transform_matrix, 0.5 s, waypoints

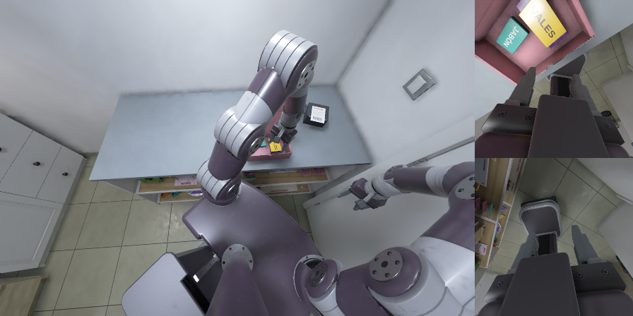R 397 -184 138, -10 0 -100, -1 -100 0, 60. L 399 184 142, -9 -1 -100, 1 -100 1, 61. Base. Camera -13 43 787, 32 32 -89, 70 -71 0
right matrix: 0.995 -0.009 -0.099 0.397 -0.009 -1.000 0.004 -0.184 -0.099 -0.003 -0.995 0.138; gripper: 0.060
left matrix: 0.996 0.009 -0.091 0.399 0.008 -1.000 -0.011 0.184 -0.091 0.010 -0.996 0.142; gripper: 0.061
base: 0.000 0.000 0.000

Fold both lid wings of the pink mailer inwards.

right matrix: 0.995 -0.009 -0.098 0.397 -0.009 -1.000 0.004 -0.183 -0.098 -0.003 -0.995 0.139
left matrix: 0.996 0.009 -0.091 0.399 0.008 -1.000 -0.010 0.184 -0.091 0.010 -0.996 0.142
base: 0.034 -0.057 0.318
